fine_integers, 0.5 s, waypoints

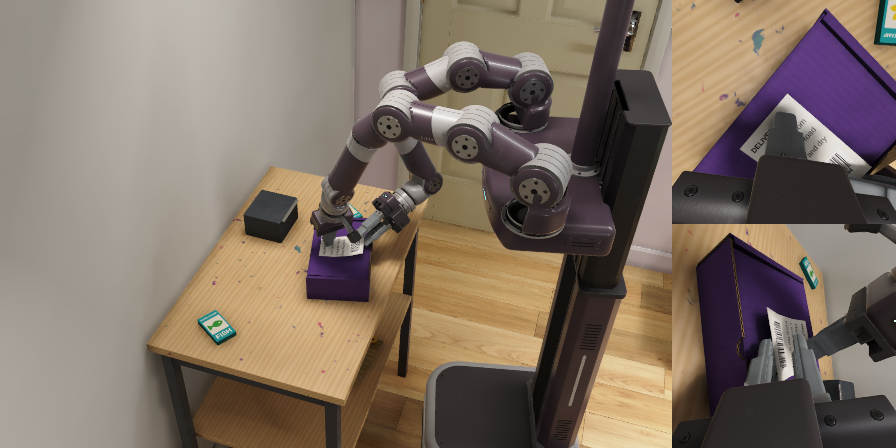R 430 -22 103, 69 60 -41, 50 1 86, 20. L 521 -16 91, 15 -27 -95, -85 -53 1, 0. Base. Camera 318 1453 1403, 9 -76 -65, -99 -11 -1
42957,-2156,10261,13492,20130,15181,2016,52051,-1595,9074,25877,-14239,3988,0,0,0,0

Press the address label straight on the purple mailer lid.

40147,-3988,10761,13611,20013,15097,2016,51654,-1641,9474,25936,-14069,4056,0,33,0,3
